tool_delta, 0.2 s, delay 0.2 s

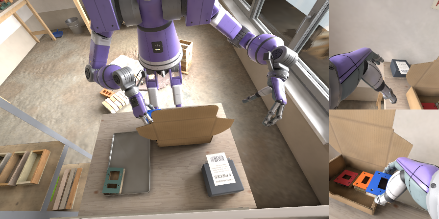R -114 573 370, 42 91 2, 6 0 -100, 67, tips 15 7 125, 24 88 126, 7 88 125, -10 43 56. L 300 499 322, -65 71 -27, -30 9 95, 96, tips 15 12 123, 21 -106 124, 4 -106 125, -13 -107 122. Base. Camera 690, -9 81 58, 99 10 0

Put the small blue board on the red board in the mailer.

R589516541500500501485t501518499i499492500m500490499r500500500 L500500500500500500500 B500500500
